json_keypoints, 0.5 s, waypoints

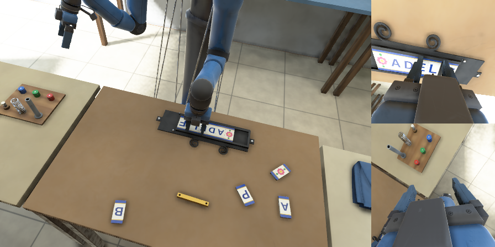R 435 -311 215, 46 -12 -88, -41 -91 -8, 94. L 316 315 42, 1 0 -100, 45 -89 1, 50. Base. Camera 814 622 843, -49 -35 -80, -64 76 6
{"right": {"points": [380.2, -295.9, 320.8, 458.6, -259.1, 220.1, 412.2, -362.8, 210.5]}, "left": {"points": [315.3, 315.0, 161.8, 331.9, 283.4, 42.1, 300.5, 345.6, 41.6]}, "base": [0.0, 0.0, 0.000]}

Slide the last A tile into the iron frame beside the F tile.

{"right": {"points": [380.4, -295.7, 320.8, 458.8, -258.9, 220.1, 412.3, -362.6, 210.6]}, "left": {"points": [327.7, 500.0, 162.1, 345.2, 469.8, 42.2, 311.0, 530.6, 42.1]}, "base": [0.1, -0.1, 0.000]}
